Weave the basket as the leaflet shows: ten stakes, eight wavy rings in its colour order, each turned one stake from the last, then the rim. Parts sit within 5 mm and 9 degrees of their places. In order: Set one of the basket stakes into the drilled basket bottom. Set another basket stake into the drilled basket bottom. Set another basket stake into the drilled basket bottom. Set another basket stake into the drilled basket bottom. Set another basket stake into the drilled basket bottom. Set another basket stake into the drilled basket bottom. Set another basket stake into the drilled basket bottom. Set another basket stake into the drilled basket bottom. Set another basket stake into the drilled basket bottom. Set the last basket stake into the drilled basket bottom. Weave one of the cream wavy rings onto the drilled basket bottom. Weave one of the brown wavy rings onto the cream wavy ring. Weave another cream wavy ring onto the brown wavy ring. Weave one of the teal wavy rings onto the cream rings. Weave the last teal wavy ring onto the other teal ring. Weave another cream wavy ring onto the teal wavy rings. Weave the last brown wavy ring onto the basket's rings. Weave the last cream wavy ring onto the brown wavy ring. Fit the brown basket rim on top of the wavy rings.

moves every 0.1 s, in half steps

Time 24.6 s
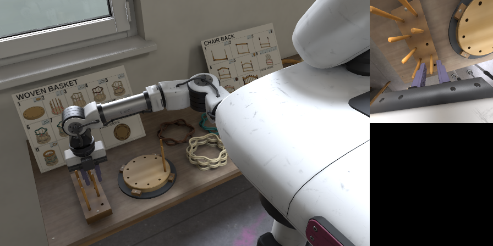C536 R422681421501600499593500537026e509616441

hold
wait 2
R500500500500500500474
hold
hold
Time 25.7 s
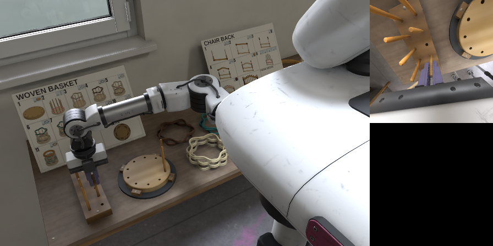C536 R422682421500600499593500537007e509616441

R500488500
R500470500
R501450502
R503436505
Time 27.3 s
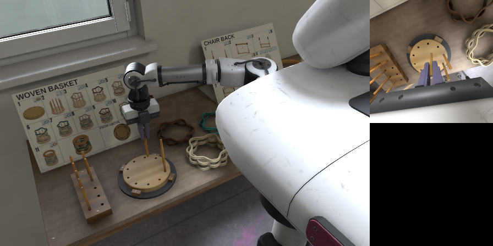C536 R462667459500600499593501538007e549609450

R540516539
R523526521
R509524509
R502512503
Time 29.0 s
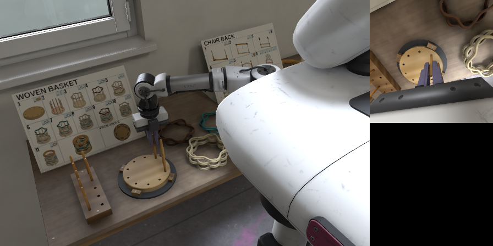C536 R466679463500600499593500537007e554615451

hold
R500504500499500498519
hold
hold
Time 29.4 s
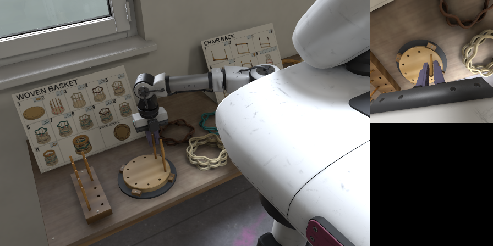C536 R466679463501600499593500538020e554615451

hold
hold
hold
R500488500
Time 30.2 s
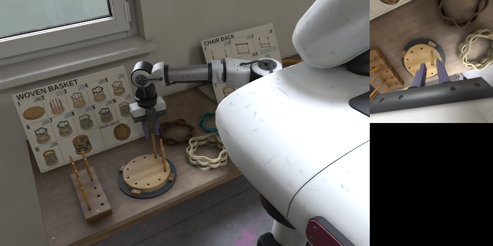C536 R465667463500600499593500538026e554610450

R457456480
R432480469
R414494461
R404498455501500502500
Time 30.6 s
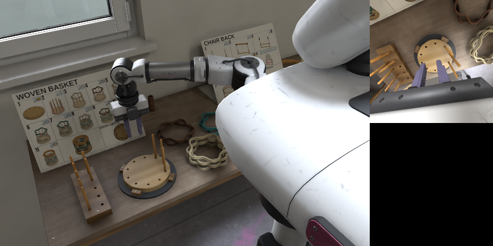C536 R450663456501600498593500538026e541608449

R400500453
R400500453
R399500454
R402502456
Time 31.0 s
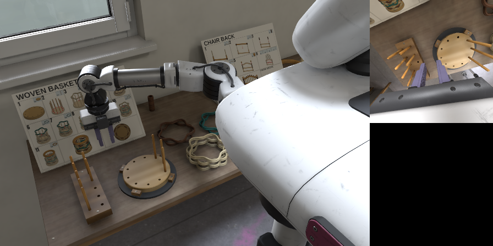C536 R428663446501600498593500538026e520608444

R407504456
R422516463
R445536476
R470556487
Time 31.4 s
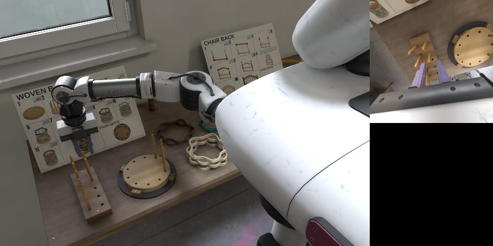C536 R414668439501600498593500538026e503611437

R488566495
R497564499
R500554500
R500536500
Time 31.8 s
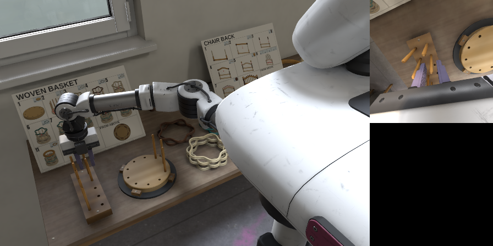C536 R413681439500600499593500537026e502618437

R501516502
hold
R500500500
hold
R500500500500500500474
R500500500
hold
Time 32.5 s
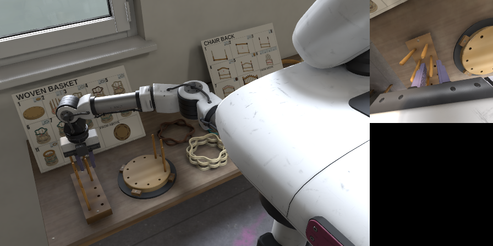C536 R413682439500600499593500537026e502619437

hold
hold
hold
hold
hold
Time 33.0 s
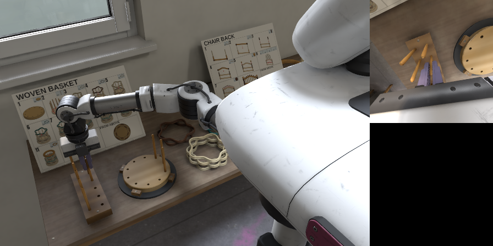C536 R413682439500600499593500537007e502619437

R500490500
R500472500
R502450499
R506436499
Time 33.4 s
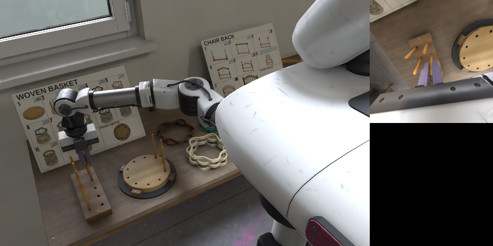C536 R413674439500600499593500537007e502616437

R521440500
R538460499
R563480497
R583494497
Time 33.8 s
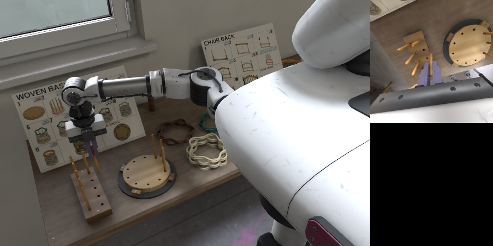C536 R423667438500600499593501538007e510610440

R598500498
R602502498
R603500495
R603500495
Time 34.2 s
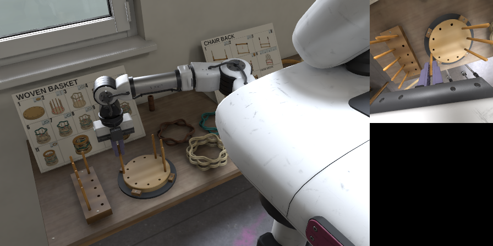C536 R445666438500600500593501538007e531608448

R603502495
R601502496497500499500
R592504497
R577508498
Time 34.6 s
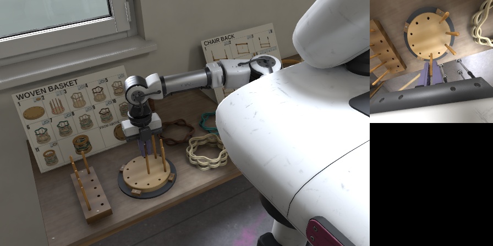C536 R465667437499600499593501538007e552607450

R555516499
R531526499499500498500
R512524498
R503512501
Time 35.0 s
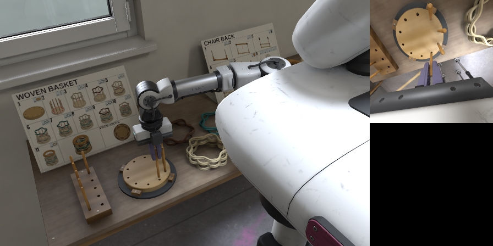C536 R471671436500600499593501538007e559609450

hold
hold
hold
R500508500
R500518500
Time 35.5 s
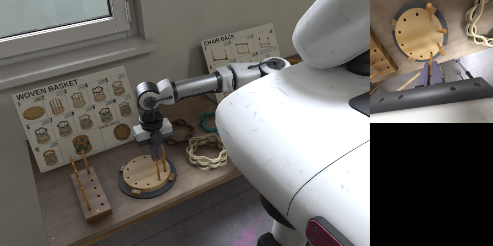C536 R471673437500600499593501537007e559610450

R500524500
R500524500
R500524500
R500524500
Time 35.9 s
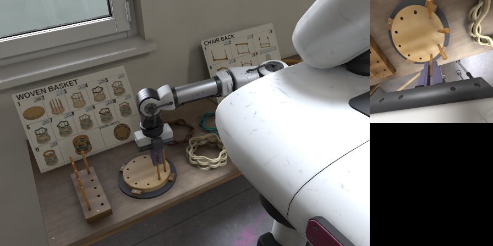C536 R471678437500600499593500537007e559612450

R500514500
hold
hold
R500506500500500500519
hold
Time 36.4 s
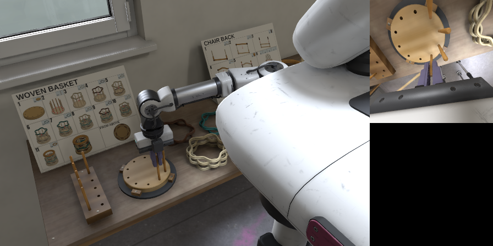C536 R471678436500600499593501538007e559613450

hold
hold
R502496499
R500478500
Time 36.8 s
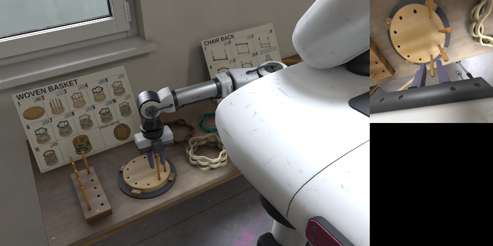C536 R471679436500600499593501538026e559613450

R498458501
R497438502
R492430502
R472444504
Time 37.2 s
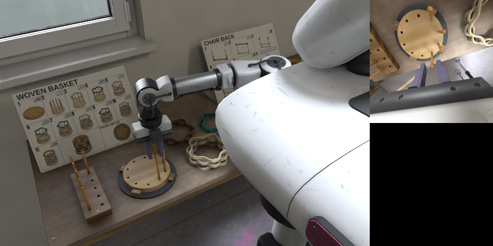C536 R470667437500600499593501538026e559607449

R449464508
R424484512
R406496516
R400500517
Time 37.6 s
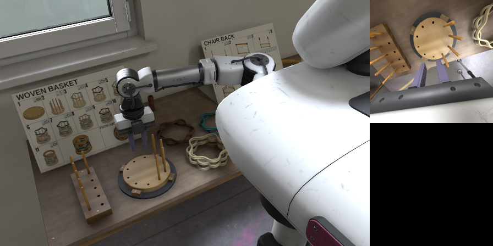C536 R456662439500600498593501538026e544606449

R398500518
R395500517
R395502517
R395502517
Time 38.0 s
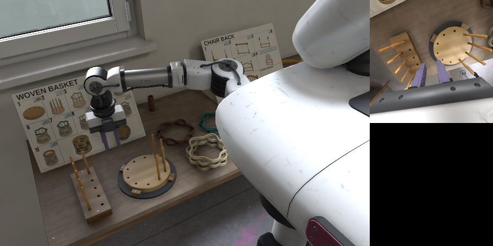C536 R434662443501600498593500538026e522608445

R398500518
R404504517503500501500
R413512516
R438532512
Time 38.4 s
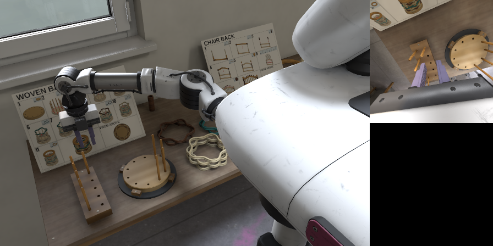C536 R413663447501600498593500538026e501611435

R463550507
R482564505
R495568503
R500558500
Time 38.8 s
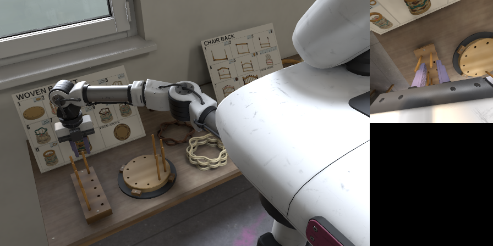C536 R408676448501600498593500538026e496617432

R500542500
R500522500
R500508500
hold
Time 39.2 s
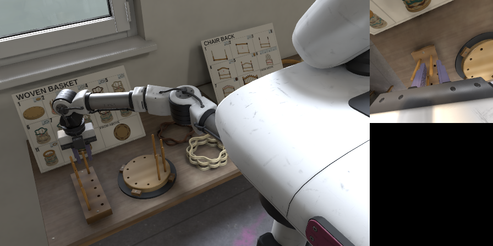C536 R408682448500600498593500537026e496620433

hold
R500500500500500500474
hold
hold
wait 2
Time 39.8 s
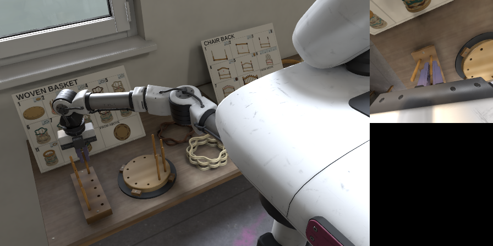C536 R408682448500600498593500537008e496620433

hold
R500488500
R500470500
R503450501
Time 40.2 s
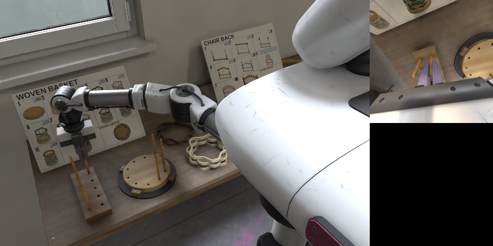C536 R408677448500600498593500538007e496619433

R506436503
R521440509
R543462515
R566482525
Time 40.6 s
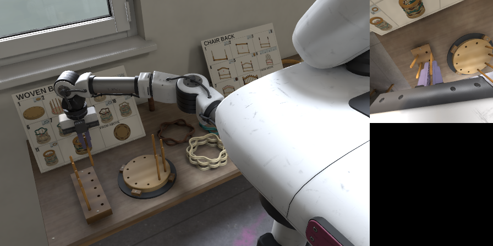C536 R415667450500600499593500538007e501613435

R585494533
R596500536
R598502537
R598500537
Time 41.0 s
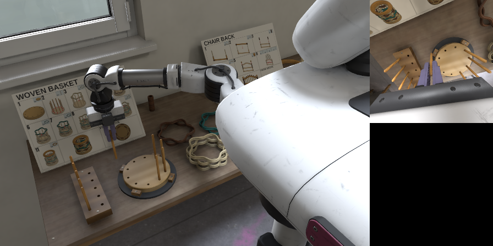C536 R435666457500600499593501538007e521611445

R598500537
R590504534
R578508530
R556516522
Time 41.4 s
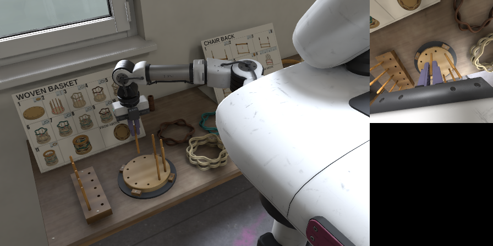C536 R453667464500600499593501538007e540610449

R532526512
R514524504
R504512503
hold
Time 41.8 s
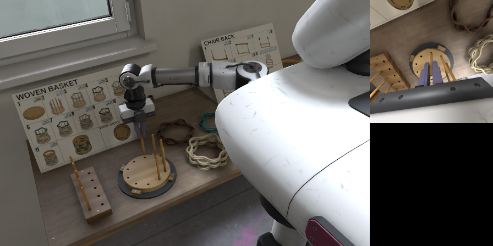C536 R456671465500600499593500538007e544612450

hold
hold
R499508498
R498516497
R498524497
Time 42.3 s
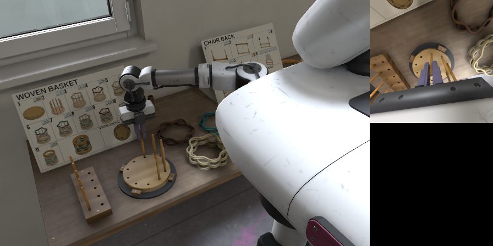C536 R456673465500600499593500538007e544613450

R499526498
R500528500
R500524500
R500514500
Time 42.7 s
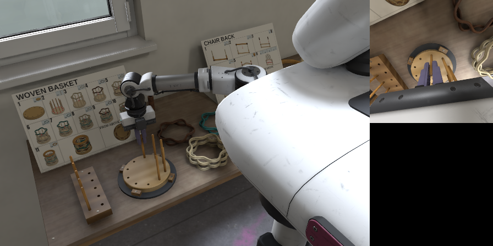C536 R456678465500600499593500537007e543615451

hold
R500506500
hold
R500506500500500500519
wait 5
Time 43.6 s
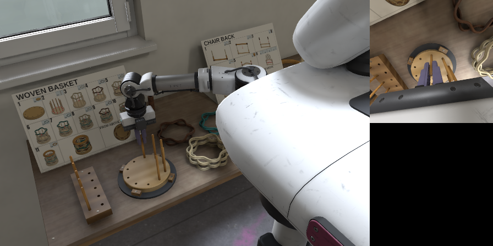C536 R456678465500600499593500537007e543615451

hold
hold
hold
hold
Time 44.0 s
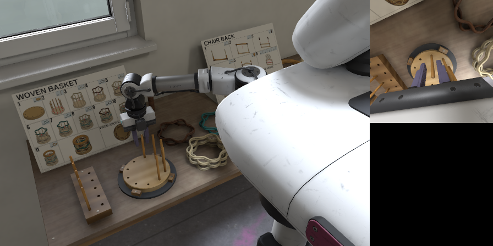C536 R456679465500600499593500537026e543616451

R500496500
R500480500
R500460500
R499440498
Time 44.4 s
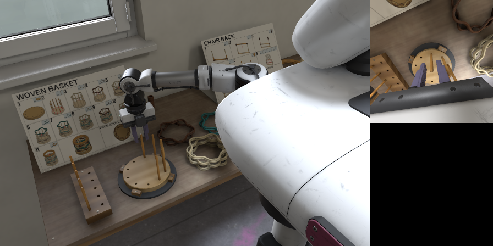C536 R456673465500600499593500538026e544614450

R493430495
R480444484
R465464469
R446484452
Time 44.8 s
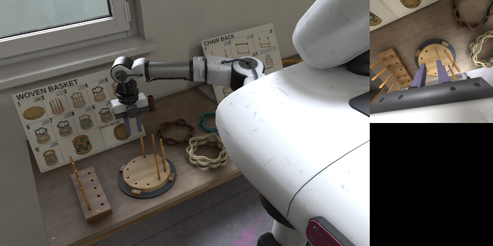C536 R450663460500600499593500538026e540608449

R430494440
R423500435
R423500435
R424500433
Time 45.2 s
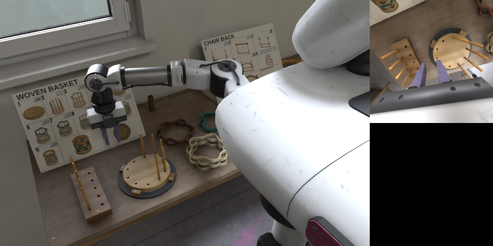C536 R434662446501600499593500538026e525608446

R424500433
R422500434
R423500435
R429506439
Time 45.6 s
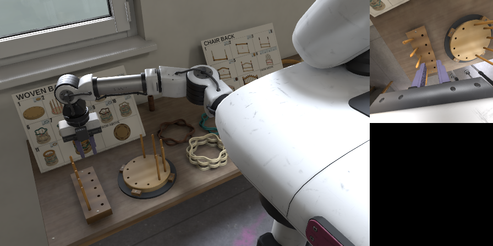C536 R417663432501600499593500538026e508608439

R438514446
R456532463
R474550478
R488562491
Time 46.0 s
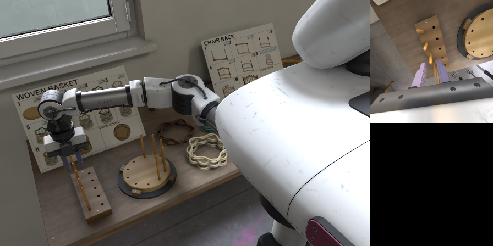C536 R409671425501600499593500538026e498612433

R496564497
R500554500
R500540500
R500522500
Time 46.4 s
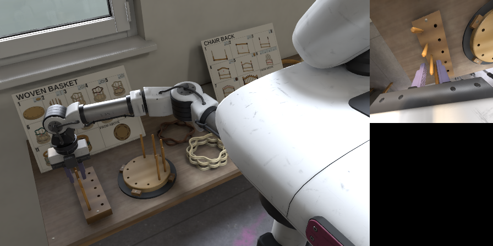C536 R409681425501600499593500537026e497618433

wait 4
R500500500500500500474
hold
hold
hold
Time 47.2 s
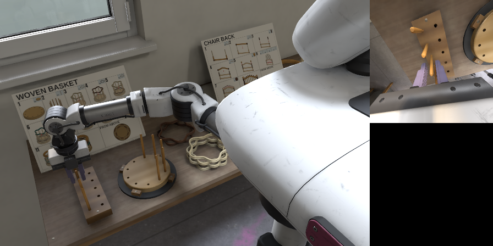C536 R409681425501600499593500537014e497618433

hold
hold
R500488500
R500468500
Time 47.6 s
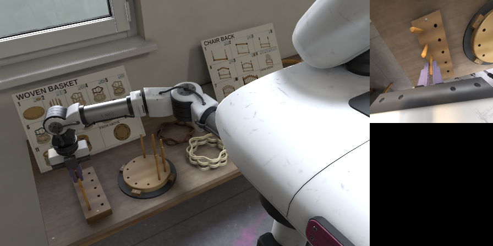C536 R409681425501600499593500537007e497618433

R503448501
R510436501
R527442503
R550462507
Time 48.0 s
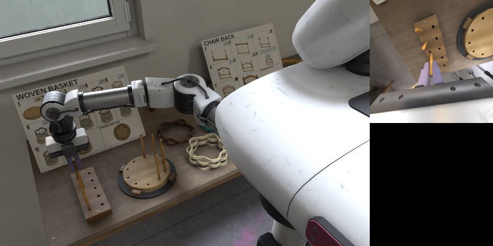C536 R411669426500600499593500538007e500611434

R576484508
R595496511
R606500514497500499500
R608502513
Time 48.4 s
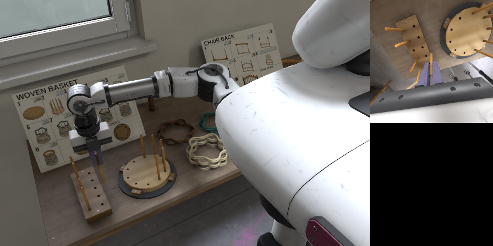C536 R430666428500600499593501538007e518608444

R608502513
R608502513
R601502512
R588506510
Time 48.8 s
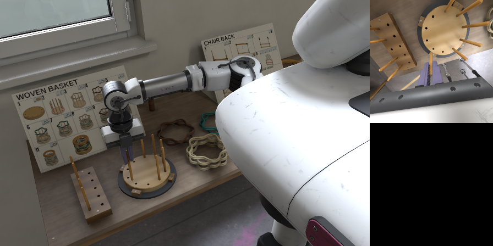C536 R452666430499600499593501538007e540607449

R564516508
R537528505
R514526501
R504514500
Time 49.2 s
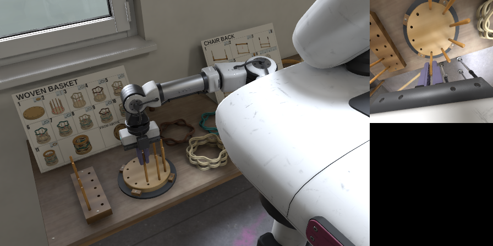C536 R462671431500600499593501538007e549609450

hold
hold
hold
R498508501
R499516503
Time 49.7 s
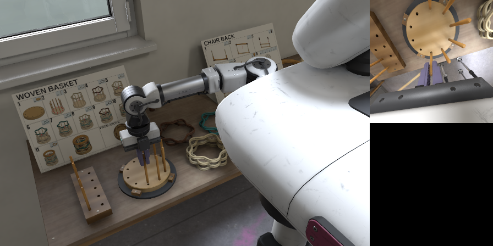C536 R462672431500600499593500538007e549609450

R499522503
R500526500
R500526500
R500522500
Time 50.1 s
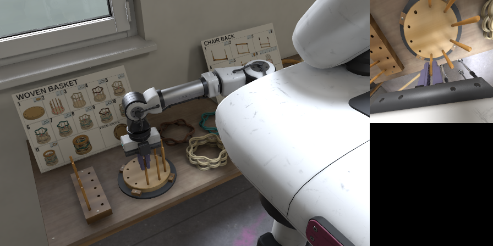C536 R462677431500600499593500537007e549612450

R500514500
hold
hold
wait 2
R500506500500500500519
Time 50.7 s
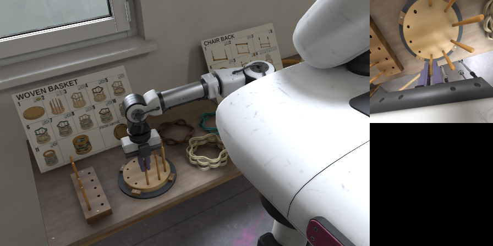C536 R462678431500600499593500538007e549612451

hold
hold
hold
R500498500
